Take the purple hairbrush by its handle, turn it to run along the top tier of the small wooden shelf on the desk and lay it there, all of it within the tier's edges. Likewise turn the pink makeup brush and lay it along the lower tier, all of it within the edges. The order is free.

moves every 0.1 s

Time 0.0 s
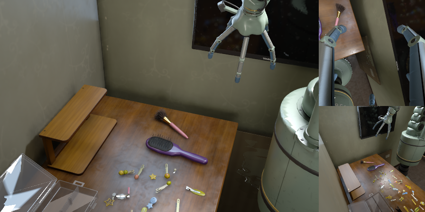C537 R565639503507590543600491504182t500400692i595469692m559581692r441581692l405469692e593528459

hold
Ri504499499l496499499
Ri515495493l485495493
Ri527491486l473491486
Ri530490483l470490483
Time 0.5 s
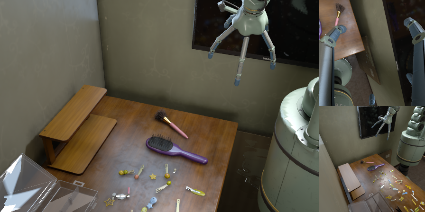C537 R565639503507590543600491504182t500400691i616462682m559581692r441581692l384462682e593528459

Ri526492483l474492483
Ri517495487l483495487
hold
hold
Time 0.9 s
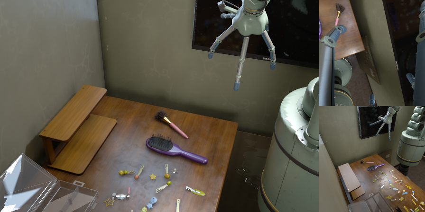C537 R565639503507590543600491504182t500400692i638455666m559581692r441581692l362455666e593528459

R499501499
R494508496498502500500t500506500m497495500r503495500
R489516493496504500500t500512500m493491500r507491500
R487520492496507501500t500511500m493491500r507491500
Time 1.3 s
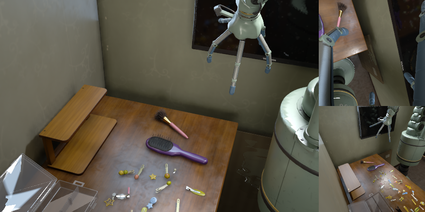C537 R563642502508591540600491501174t500407692i638455666m555575692r445575692l362455666e589530461

R487520492496511503500t500509500m494491500r506491500
R487519492496514505500t500506500m494491500r506491500
R487519493496514505500t500505500m494491500r506491500
R488518492497514505500t500506500m494491500r506491500
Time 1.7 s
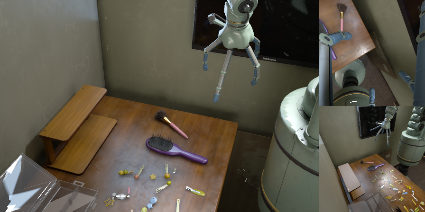C537 R557651498510594533598496481145t500418692i638455666m545562692r455562692l362455666e579534465

R488517493498514505500t500507500m494491500r506491500
R490517493498515505500t500508500m494491500r506491500
R491517493497515504500t500508500m493491500r507491500
R490515493498514505500t500508500m493491500r507491500
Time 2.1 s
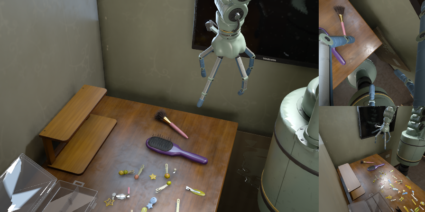C537 R553658495511595528593500463123t500427692i638455666m538553692r462553692l362455666e571537467

R489515494498514505500t500508500m493491500r507491500e482507499
R490515494499515504500t500509500m493491500r507491500e481508499
R491515494499515504500t500509500m493490500r507490500e483509501
R491514494499514505500t500510500m493490500r507490500e485508500
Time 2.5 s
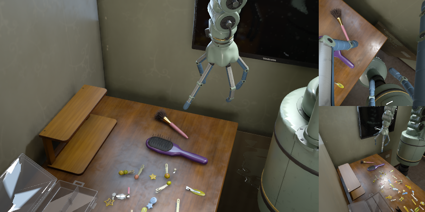C537 R549665491511597523581505442092t500440692i638455666m528539692r472539692l362455666e563541467

R491514494499515505500t500509500m493490500r507490500
R491515494499515504500t500510500m493490500r507490500
R491515494499515504500t500512500m493490500r507490500
R491515494499514504500t500512500m494491500r503495500
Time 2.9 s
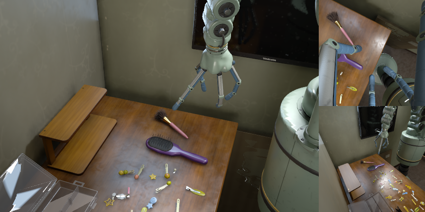C537 R545671489510598520566508425063t500454692i638455666m520527692r480527692l362455666e556545467

R491515494499515504500t500512500m497495500r503495500
R492515494499515503500t500513500m498497500r503497500
R493515494500515503500t500508500r501499500
R492515494500514504500t500507498i499500501m495494498r505493498l501500501
